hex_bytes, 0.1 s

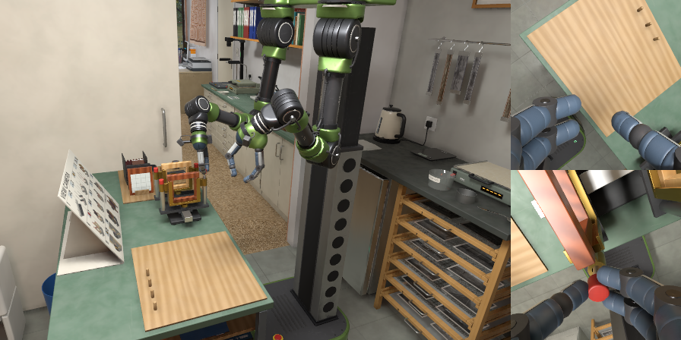R -177 526 1278, 12 99 1, -6 0 100, 7, tips 0 -14 145, 12 10 147, -12 12 147. L -24 407 958, -23 97 -11, -93 -19 31, 25, tips 0 22 145, 12 -21 147, -12 -21 147. Base. Camera 1605, 2 38 93, 100 -4 0

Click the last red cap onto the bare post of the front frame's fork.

80380682E8087D87FEFFF800800800800800800800800800800800800800800800CC4800800800800800800800800800800800800
